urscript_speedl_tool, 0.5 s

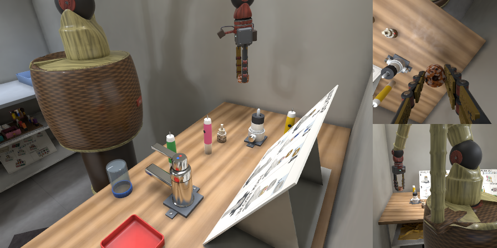R 210 272 876, 6 100 0, 5 0 100, 41. Base. Camera 477, -3 48 88, 100 6 0

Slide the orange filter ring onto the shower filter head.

speedl(in_tool([-0.026, -0.120, 0.003, 0.05, 0.00, 0.66]), a=5)
rq_move(186)
set_base([0.000, 0.000, 0.000])
